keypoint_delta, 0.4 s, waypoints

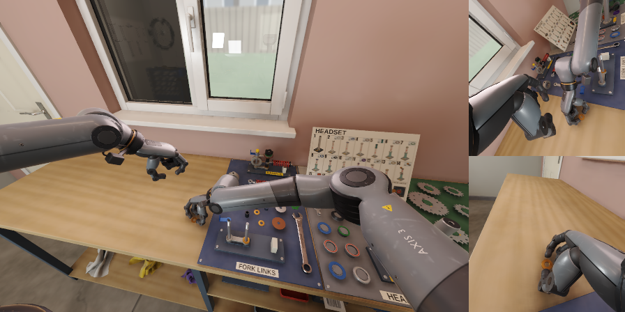R -159 571 360, -24 90 -37, -73 9 68, 13, tips 17 26 108, 26 66 109, 6 44 75, -13 40 66. L -200 336 367, 1 100 0, -79 1 -62, 13, tips 17 -25 108, 26 -67 109, 6 -44 75, -13 -40 67. Base. Camera 568, 0 58 81, 100 0 0

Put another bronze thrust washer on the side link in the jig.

R500503500497500504504499498t500503500i500498500m500500499r500500500 L500500500497500497504500502t500500500i500500500m500499500r500500500 B500500500
